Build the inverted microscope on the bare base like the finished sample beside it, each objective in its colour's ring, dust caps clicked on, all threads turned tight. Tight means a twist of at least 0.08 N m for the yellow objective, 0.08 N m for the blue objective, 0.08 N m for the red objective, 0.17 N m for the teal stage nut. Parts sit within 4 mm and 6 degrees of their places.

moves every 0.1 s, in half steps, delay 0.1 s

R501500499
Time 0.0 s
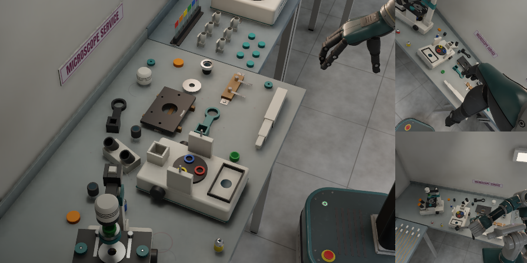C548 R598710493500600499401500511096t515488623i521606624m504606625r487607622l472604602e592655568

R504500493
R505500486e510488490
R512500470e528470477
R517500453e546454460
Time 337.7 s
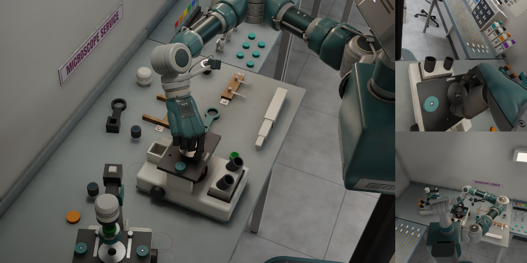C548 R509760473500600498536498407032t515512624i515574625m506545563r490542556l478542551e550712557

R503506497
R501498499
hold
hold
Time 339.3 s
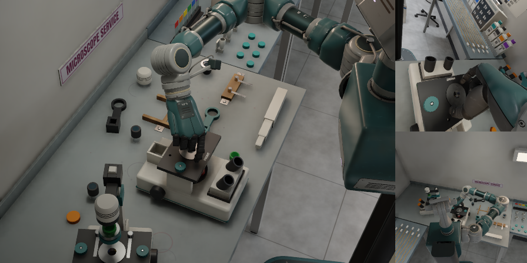C548 R509760473500600498536498407042t515506624i515582625m506544565r490541557l478541552e550712557

Rt500501500m500500506r500499506l501499504
Rt500503500i500501500m500500505l500500503
Rt500503500r500499504l500500502
Rr500500502
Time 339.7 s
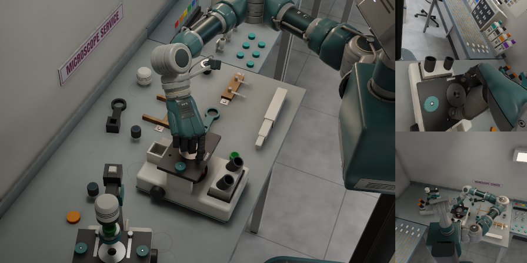C548 R509760473500600498536498407044t515505624i515586625m506543573r490540564l478540557e550712557

Rr500500502l500500501
Rt500501500l501500501
R503496497t500499500i500502500
R503488497
R503472500t500504500i500495500l500499501
R504452507t500510500i500489500
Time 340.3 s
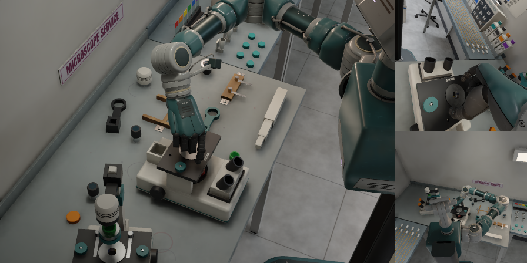C548 R509759473500600497536498407044t515506624i515587625m506543574r490540566l479540559e550712557

R509438522500502500500t500512500i500488500
R516432548500506500500t500511500i500488500
R522436570500508500500t500509500i500489500
R528448587500512500500t500509500i500495500e571480550
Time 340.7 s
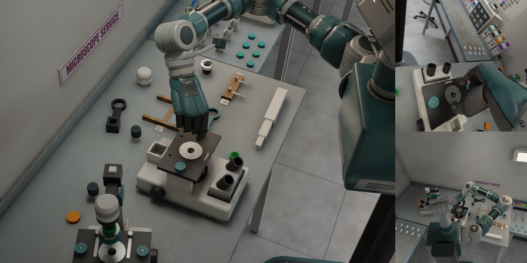C548 R511746479500600497533497406023t515519624i515572626m506543574r490540566l479539560e553708560

R532466594500514500500t501500500i500497500e581486551
R533480597500516500500t501504499i501492498m500500499r500500498l500500499e591494550
R535492597500514500500t500502500i500498500m500500501r500501500l501500500e589504543
R537502598500514497500t500503499i500497499m500501500e592510537
